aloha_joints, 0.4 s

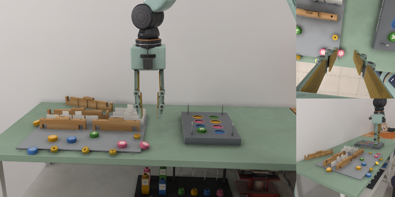R joints -8 23 117 -2 41 -117, 656 85 138, -1 -2 -100, -80 -60 2, 54. Torso joints 22. Base. Camera -81 958 530, 62 -73 -29, -76 -65 0
[-0.146, 0.409, 2.035, -0.029, 0.711, -2.048, 0.31, 0.022, 0.000, 0.000, 0.000]

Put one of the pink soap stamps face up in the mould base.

[-0.231, 0.499, 1.932, -0.002, 0.711, -1.984, 0.31, 0.022, 0.000, 0.000, 0.000]
